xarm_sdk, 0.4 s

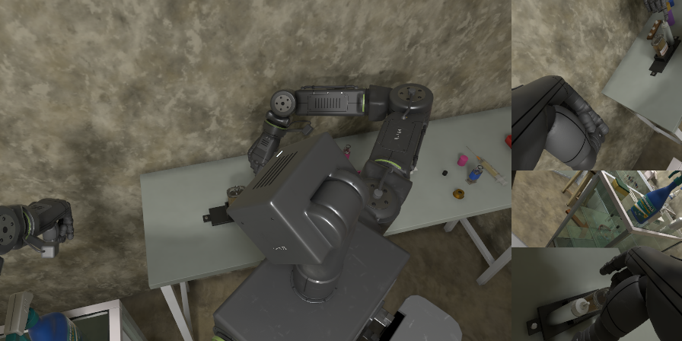R 388 -294 1048, 0 0 -100, -8 100 0, 60, tips 13 -10 103, 13 89 104, 5 36 62, -9 33 56, -18 33 50. L 459 185 1255, 0 0 -100, -54 84 0, 0, tips 17 -37 67, 14 -40 105, 5 -37 63, -8 -34 56, -18 -33 50. Base. Camera -45 239 1902, 42 -47 -78, -75 -66 0
right.set_servo_cartesian([387.6, -294.4, 1048.0, -179.9, 0.0, -175.7])
right.set_gripper_position(637)
right.move_thumb(12.7, -10.3, 102.9)
right.move_index(12.6, 89.0, 103.7)
right.move_middle(5.1, 36.4, 62.4)
right.move_ring(-8.6, 33.5, 55.7)
right.move_little(-17.6, 33.0, 49.9)
left.set_servo_cartesian([458.5, 185.0, 1255.1, -179.9, 0.1, -147.3])
left.set_gripper_position(0)
left.move_thumb(17.4, -37.0, 67.4)
left.move_index(14.4, -40.2, 104.6)
left.move_middle(4.9, -36.5, 62.7)
left.move_ring(-8.2, -33.9, 55.6)
left.move_little(-18.4, -32.7, 49.9)
base.move(0.0, 0.0, 0.0)

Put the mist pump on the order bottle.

right.set_servo_cartesian([398.1, -279.8, 1010.2, -179.9, 0.0, -175.7])
right.set_gripper_position(340)
right.move_thumb(12.7, 9.3, 104.5)
right.move_index(12.6, 69.2, 105.5)
right.move_middle(5.1, 36.4, 62.3)
right.move_ring(-8.7, 33.4, 55.6)
right.move_little(-17.3, 33.0, 50.1)
left.set_servo_cartesian([458.8, 185.1, 1254.9, -179.9, 0.2, -147.3])
left.move_thumb(17.4, -37.1, 67.3)
left.move_index(14.4, -40.5, 105.7)
left.move_middle(5.2, -36.9, 63.5)
left.move_ring(-8.2, -33.8, 56.0)
left.move_little(-17.7, -32.8, 50.0)
base.move(0.0, 0.1, 0.0)
